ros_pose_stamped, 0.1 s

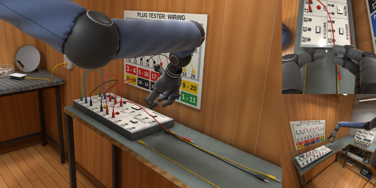R 866 -202 148, 4 54 -84, 99 10 12, 13, tips 0 -19 159, 15 17 160, -15 17 160. Base. Camera 244 -1148 546, 47 83 -30, 87 -49 1
pose: {position: {x: 0.8656, y: -0.2020, z: 0.1478}, orientation: {x: -0.629, y: -0.724, z: -0.230, w: 0.169}}
gripper: {position: 0.0134}
thumb: {thumb_x: 0.0000, thumb_y: -0.0187, thumb_z: 0.1585}
index: {index_x: 0.0152, index_y: 0.0169, index_z: 0.1603}
middle: {middle_x: -0.0152, middle_y: 0.0174, middle_z: 0.1601}
base: {forward: 0.0000, left: 0.0000, turn_left: 0.000}

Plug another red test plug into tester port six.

pose: {position: {x: 0.8916, y: -0.2252, z: 0.1408}, orientation: {x: -0.614, y: -0.770, z: -0.142, w: 0.102}}
gripper: {position: 0.0133}
thumb: {thumb_x: 0.0000, thumb_y: -0.0189, thumb_z: 0.1577}
index: {index_x: 0.0152, index_y: 0.0169, index_z: 0.1604}
middle: {middle_x: -0.0152, middle_y: 0.0174, middle_z: 0.1602}
base: {forward: -0.0001, left: 0.0000, turn_left: 0.000}
